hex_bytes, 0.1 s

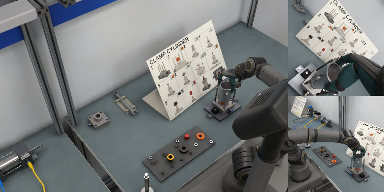R 322 1078 1070, 0 100 1, -61 0 80, 50, tips 13 6 105, 20 68 105, 6 68 105. Base. Camera 1220, -2 72 69, 100 3 0

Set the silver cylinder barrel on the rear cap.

8007F781480080080090C800800800800800800800800800800800800
